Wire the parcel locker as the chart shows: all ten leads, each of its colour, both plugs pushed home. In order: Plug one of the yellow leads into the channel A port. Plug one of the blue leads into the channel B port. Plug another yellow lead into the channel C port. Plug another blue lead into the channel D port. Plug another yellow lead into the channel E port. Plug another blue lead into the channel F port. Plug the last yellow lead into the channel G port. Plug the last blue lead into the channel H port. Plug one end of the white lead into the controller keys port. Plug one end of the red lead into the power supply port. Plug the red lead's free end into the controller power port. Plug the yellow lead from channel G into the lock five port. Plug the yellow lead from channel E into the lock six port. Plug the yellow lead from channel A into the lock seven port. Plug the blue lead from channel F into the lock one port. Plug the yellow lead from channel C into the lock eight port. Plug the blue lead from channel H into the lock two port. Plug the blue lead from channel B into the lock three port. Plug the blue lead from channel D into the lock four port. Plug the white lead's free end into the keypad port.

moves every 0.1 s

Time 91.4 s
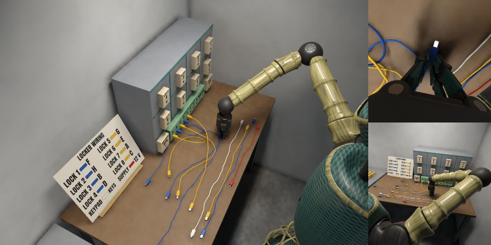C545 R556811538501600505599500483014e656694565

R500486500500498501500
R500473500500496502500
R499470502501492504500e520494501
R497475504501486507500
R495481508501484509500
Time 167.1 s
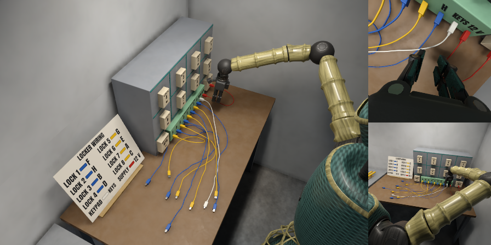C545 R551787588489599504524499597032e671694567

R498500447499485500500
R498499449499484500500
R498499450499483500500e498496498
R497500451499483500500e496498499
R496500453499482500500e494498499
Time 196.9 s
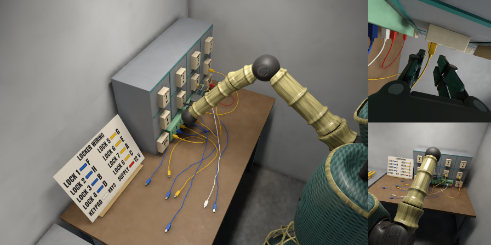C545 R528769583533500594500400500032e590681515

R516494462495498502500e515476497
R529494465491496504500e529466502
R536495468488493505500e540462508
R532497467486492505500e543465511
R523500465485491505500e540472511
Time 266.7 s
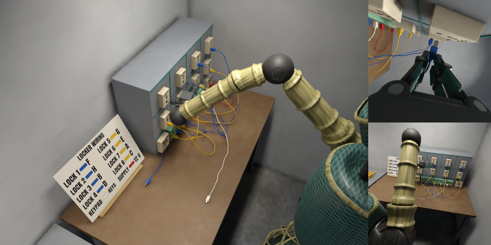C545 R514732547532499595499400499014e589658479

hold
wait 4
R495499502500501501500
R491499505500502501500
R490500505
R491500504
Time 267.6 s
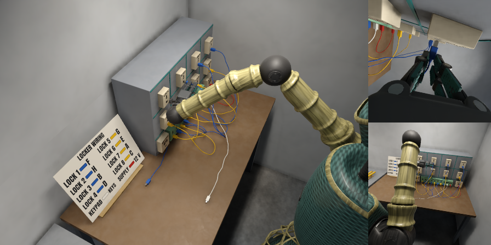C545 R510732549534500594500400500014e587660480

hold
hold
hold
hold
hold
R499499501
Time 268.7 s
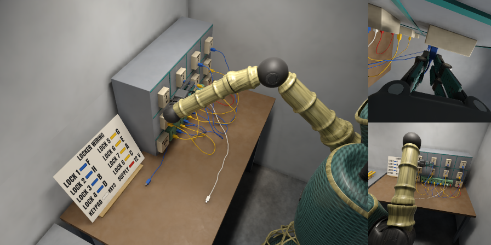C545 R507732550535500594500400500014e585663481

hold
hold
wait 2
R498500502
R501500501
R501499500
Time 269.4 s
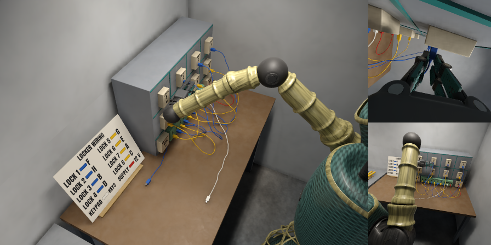C545 R508732550534499594500400499014e585662480

hold
hold
R500500499500500500518
hold
hold
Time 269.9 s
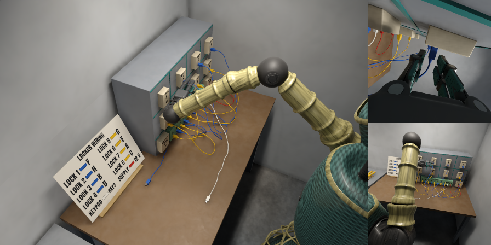C545 R508732550534500594500400500032e585662480

R500499500
hold
hold
hold
R498499489
R498497478e500497491
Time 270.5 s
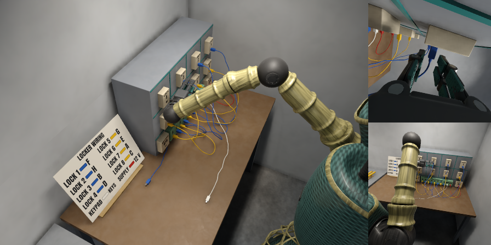C545 R507732548534500594500400500032e585662479

R504495467499498501500e506488489
R515495463497497501500e515478487
R528494465494494502500e528467490
R536495468492492504500e540461497
R534500467490490505500e542464502
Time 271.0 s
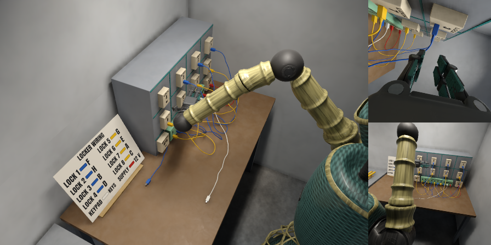C545 R518729530525508597503400507032e597648474

R527507464488489504500e537472504
R515514463488489503500e529480506
R506518463487488503500e520488508
R500520464487488502500e515493511
R496520466487488502500
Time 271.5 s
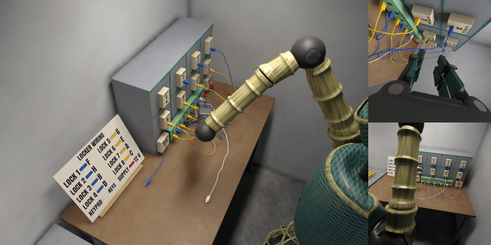C545 R525737510501530595504405530032e611638477

R493521468486488502500
R491521470486487501500e508501519
R490521471486487500500e506503522
R489521472486487499500e504505522
R488521472486487498500e503507523
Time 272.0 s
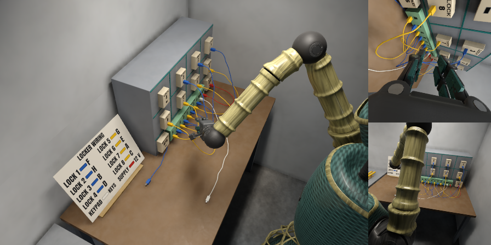C545 R520748493480553583495415553032e614639486

R488521473486487498500e502509524
R487520475487486498500e500511525
R486520475487486497500e498513526
R484521475487487496500e495516526
R482520477487487496500
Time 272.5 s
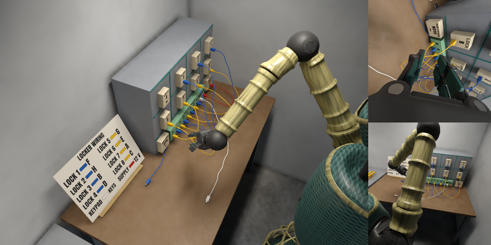C545 R513759478466571561476431568032e613645498

R480520479487487496500
R479520480487486495500
R477521482487486494500e488528528
R474520484488486493500e485532527
R472520488489487493500e483534525
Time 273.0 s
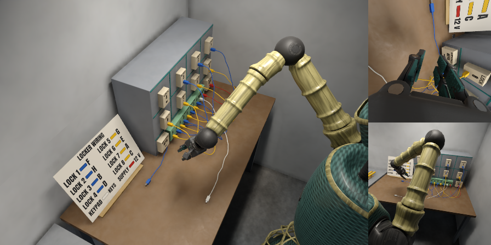C545 R501770468463586534451451572032e606658510

R470518491489487493500
R467517495489487492500
R464517500490487492500
R462517503490487492500e477548518
R461516505490487491500e475551514
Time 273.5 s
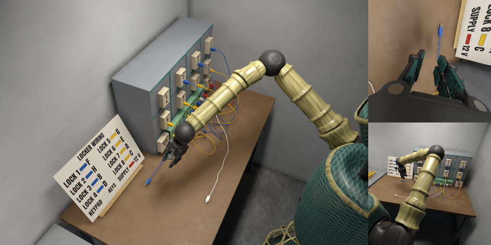C545 R483779465473596509428474565032e594680520

R460517507491487491500e472550504
R460520505493488492500e469550495
R463523502494489492500
R468525500495491493500
R478526497497493495500
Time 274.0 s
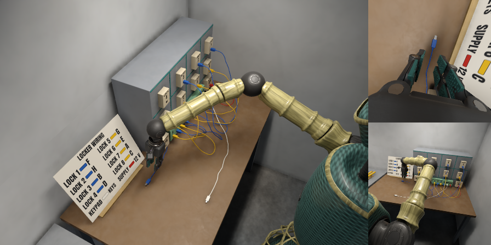C545 R463791467490599491413496550032e578706516

R488526494498495497500
R494521494499497499500
R497516496
R499507498500500500500e498507500
hold
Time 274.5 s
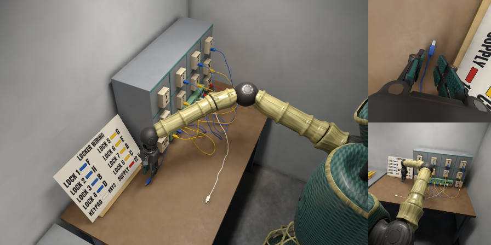C545 R459801465494599488411500545032e572715512

R500500500
hold
hold
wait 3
R500510500
R500519500500499500500
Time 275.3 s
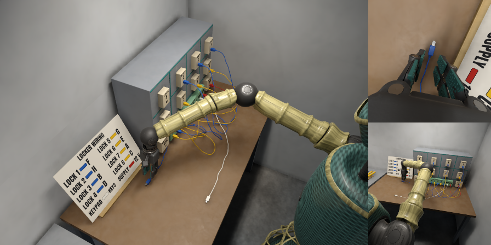C545 R459802465494599488411500545032e572716512

R500521500
R500517500501499500500
R500513500
R500509499
R500506500
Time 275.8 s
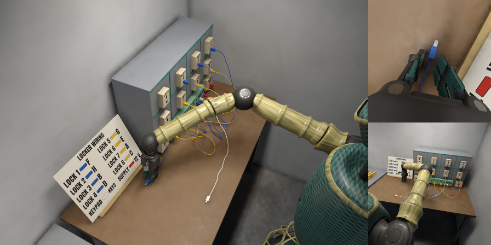C545 R459811465495599489410500544032e571720511

R500503500e501506503
R500501500e501503502
Re501501501
hold
R500499499500500500468
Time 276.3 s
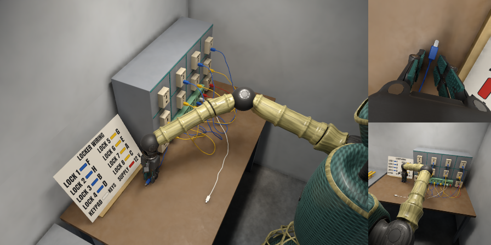C545 R459812465495599489410500544032e571722512

hold
R500500500
hold
hold
hold
hold
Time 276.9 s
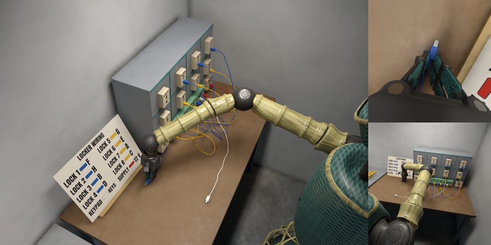C545 R459812465495599489410500544014e571722512

R507487496500500501500
R514473493501501503500
R521463491504504508500
R526463491506506511500e526449514
R529467491508507513500e528447510
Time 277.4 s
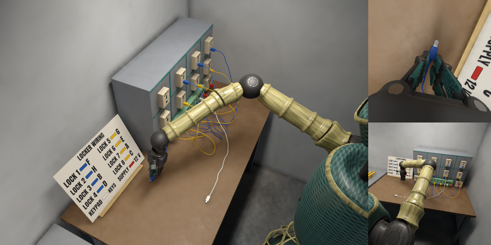C545 R467798462483598495413487548014e579704517

R531473492508507513500e526447502
R532478493509508513500e524447494
R531481494509508512500
R529483494510509512500
R528484495510510512500e514455472
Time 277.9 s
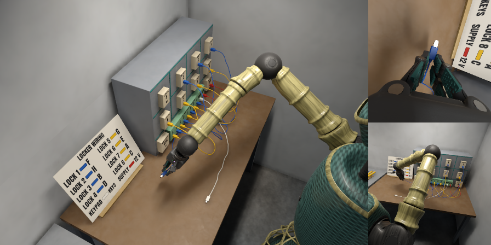C545 R484786458459590516428457555014e592675512

R527483497511510511500e512462471
R526482500511511510500e510466470
R524481502511512510500e508470469
R523480503512512510500e507473468
R521479506512512509500
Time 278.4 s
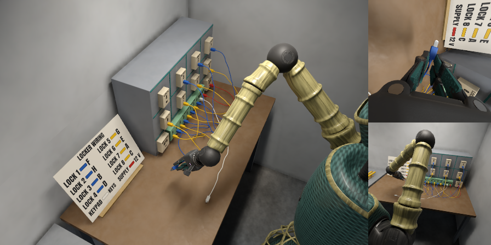C545 R498776458447574542452433556014e598657496

R519478508512513508500
R517477510512513507500
R515477511512514507500e502485468
R514476513512515506500e501488470
R513476515512515505500e500489469
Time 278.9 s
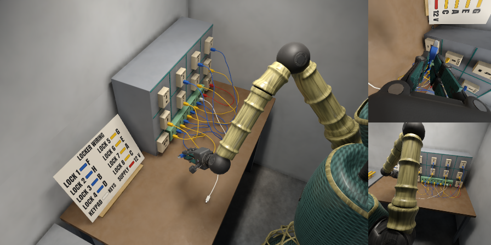C545 R508763464451554568476416549014e601646480

R511476515512515504500e499491470
R510475515512515504500e498494471
R509476517512516503500e498496473
R509476517512516502500e497497475
R508475518511516501500e496499478
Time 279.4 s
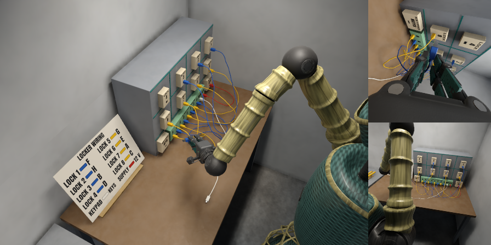C545 R514750473469534589494406533014e602642465

R507475519511517501500e495500481
R505475521510517500500e494503483
R502476522510517499500e492505486
R498477524510517499500e489508489
R493479526509517499500e484512492
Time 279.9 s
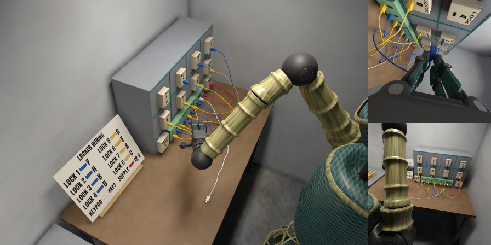C545 R516736486498515599502401515014e599644458

R485485528508517498500e477520495
R477491528507517498500e469529506
R471497526507515497500e466535510
R470500525506513497500e467536505
R472501520504509498500e473532501
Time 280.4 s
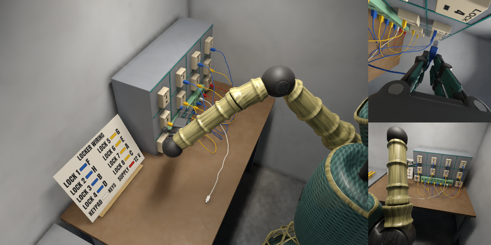C545 R503732501529502596501400502014e583659459

R475500515503505499500e480526502
R480501511
R485501508500500500500
R492500504
hold
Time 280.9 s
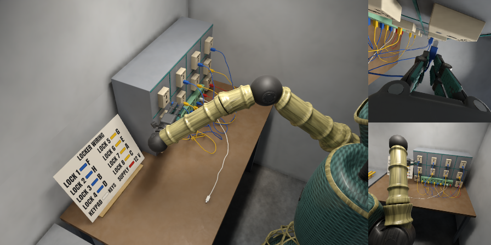C545 R493732506534500594500400500014e576668460

hold
hold
hold
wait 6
R495500502
R490500505500501499500
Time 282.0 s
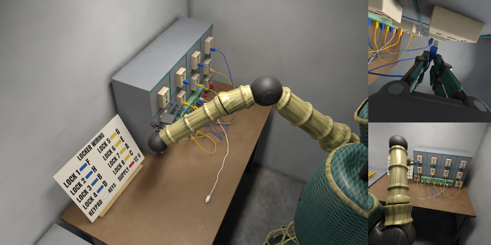C545 R493732507533500594500400500014e576669460

R489500505
R492499504
R496499502
hold
hold
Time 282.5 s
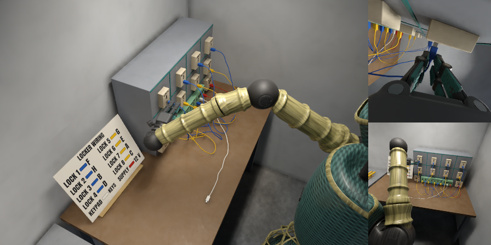C545 R489732508535500594499400500014e574672460

hold
R497500502
R494500503
R492500504
R491500505e496506504
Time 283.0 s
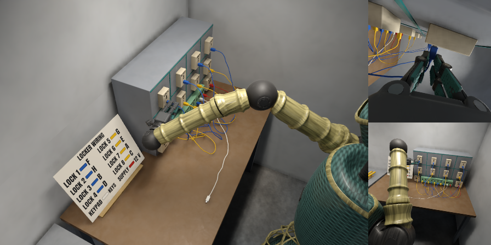C545 R487732509535500594499400500014e573673460

R492500505
hold
hold
R498500502
R501500501
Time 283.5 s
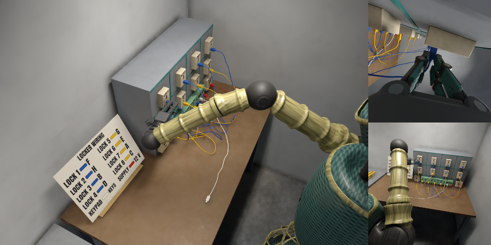C545 R487732509535500594499400500014e572674461

R501500500
hold
hold
R500500499500500500518
hold
hold
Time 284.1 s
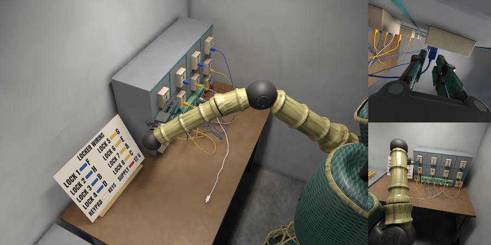C545 R487732509534499594499400500033e573673460

hold
hold
hold
hold
R498499490
R497497478e499502497
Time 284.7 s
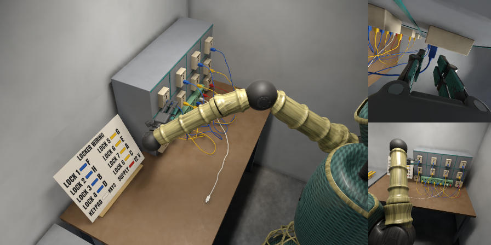C545 R487732506534500594499400500032e573673459

R504495467499498501500e505492497
R514495464496496502500e514479498
R525494467493492503500e525465498
R531495473490489505500e535457503
R531498478488488505500e538458511
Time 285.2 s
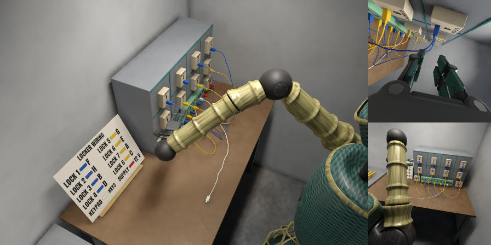C545 R498729489519512597504401512032e583660459

R528502480487487504500e536465518
R524508481486487503500e532472521
R521512482486488502500e528478523
R518514483486488502500e524484525
R515517484486487501500e522488527
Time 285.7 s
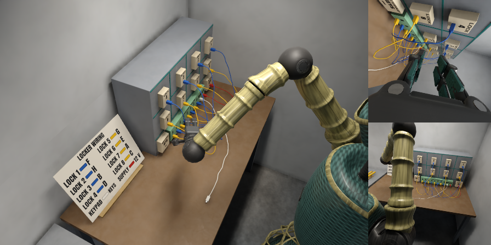C545 R509735479494537593503407537032e599645470

R514518484486487501500e520492529
R512518485486487500500
R510519486486487499500
R510519486486487498500
R509519486486487498500e514504535
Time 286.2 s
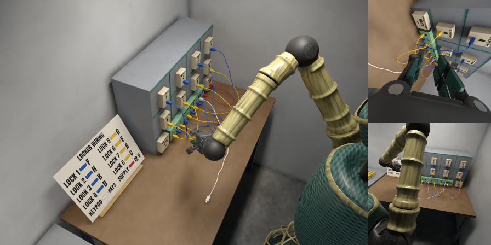C545 R515745471473558577489419558032e609642485

R508520486487487497500e512508537
R508521487487486496500e510510537
R507521487487486496500e510511536
R507520487487487496500e509514535
R507521487487487495500e507517535
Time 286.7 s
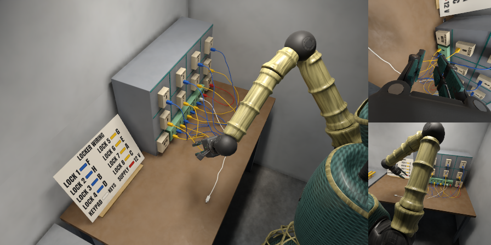C545 R520756463462576552468436570032e614648503

R507521487487486494500e505519535
R507521487488486493500e504521533
R507522487489487492500e502523531
R507523487489487492500
R507523487489486492500
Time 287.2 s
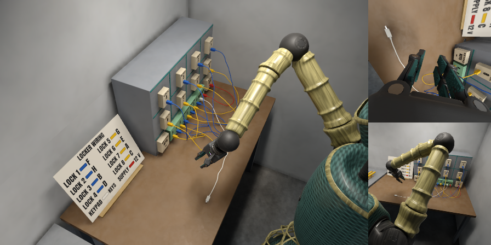C545 R524768456463590525442457569032e615659520

R508524486489486491500
R508525485490486491500e493530524
R508526485490487490500e490532522
R508528485491487489500e488532519
R509529484492487490500e486533515
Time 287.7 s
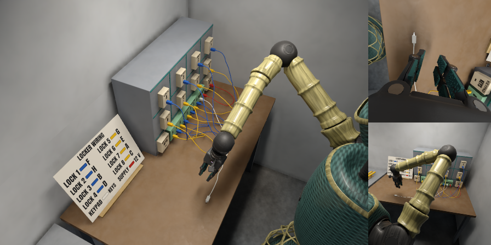C545 R528782447478597501420481557032e611674531

R509530485493488490500e485533512
R508529486494489491500e484531508
R507528488495491492500
R506525491496493494500
R504520494498495496500
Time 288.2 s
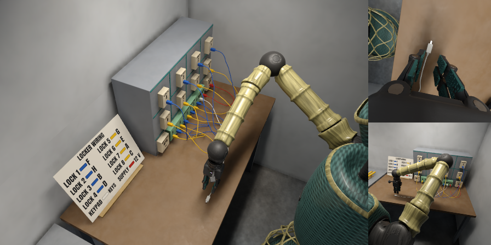C545 R532797441493599489410498543032e603689535

R503515496499498498500
R502508498
R501502499
hold
hold
hold
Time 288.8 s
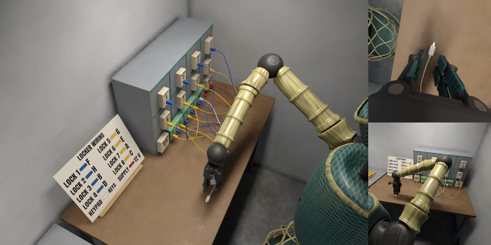C545 R533800440494599489409500542032e601691534

R500510500e497509502
R500519500
R500521500
R500516500500499500500
R500512500
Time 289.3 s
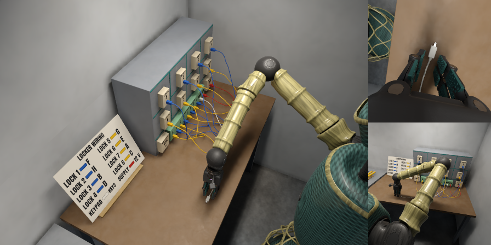C545 R533808440495599489409500542032e598696534

R500510500500500500500
R500507500
R500503499
hold
hold
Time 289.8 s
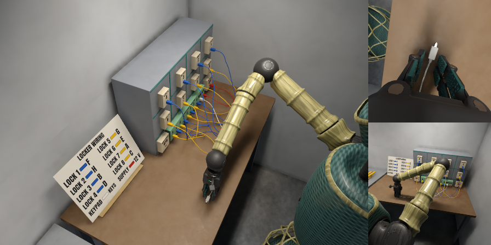C545 R533811440495599489409500542032e597697534

R500500500500500500468
hold
hold
hold
hold
hold
